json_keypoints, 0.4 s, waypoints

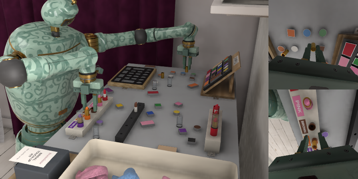R 454 -107 60, 0 0 -100, 93 37 0, 34. L 567 579 62, 0 1 -100, 100 7 0, 17. Base. Camera 1199 -888 590, -52 76 -39, 83 56 0
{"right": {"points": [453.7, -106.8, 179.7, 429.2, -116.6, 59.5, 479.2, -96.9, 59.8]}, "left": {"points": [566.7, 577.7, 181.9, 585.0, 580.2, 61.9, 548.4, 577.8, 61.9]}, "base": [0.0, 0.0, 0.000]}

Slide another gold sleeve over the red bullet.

{"right": {"points": [462.7, -135.5, 185.4, 438.1, -145.6, 65.3, 488.1, -125.9, 65.5]}, "left": {"points": [566.8, 577.6, 181.7, 582.2, 580.1, 61.7, 551.5, 578.0, 61.7]}, "base": [0.0, -0.1, 0.000]}
